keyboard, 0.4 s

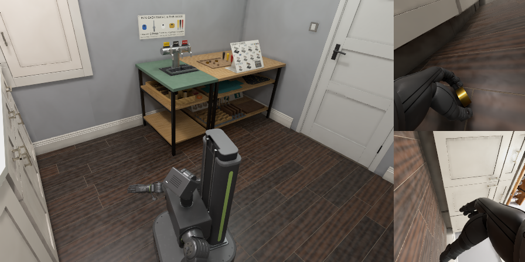R -399 1326 1179, -65 61 45, -76 -47 -46, 81, tips 13 -10 103, 18 89 104, 3 90 105, -11 90 102, -24 88 86. L -381 1494 378, 8 95 31, 97 0 -24, 46, tips 12 -10 104, 20 -69 105, 5 -69 106, -8 -34 56, -18 -33 50. Base. Camera 1515, 3 55 84, 100 -5 0

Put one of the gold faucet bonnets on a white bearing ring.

L> s1 i7 l2
